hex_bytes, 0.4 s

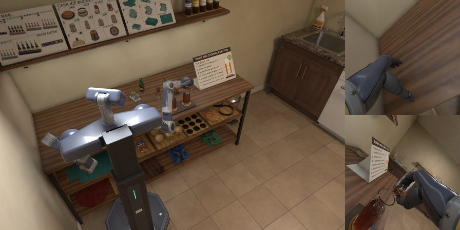R 103 1117 1586, 47 82 32, 64 -57 51, 27, tips 15 25 124, 24 68 126, 6 67 125, -10 43 56, -22 42 51. L -808 1265 1091, 3 100 2, 45 1 -89, 96, tips 15 12 123, 21 -106 124, 4 -106 125, -13 -107 122, -28 -104 102. Base. Camera 1328, -2 67 74, 100 3 0

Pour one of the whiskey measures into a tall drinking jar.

8107F37FC7206466D8DE7800800800800800800800800800800800800800800800800800800800800800000800800800800800800800800800800800800800800800800800800
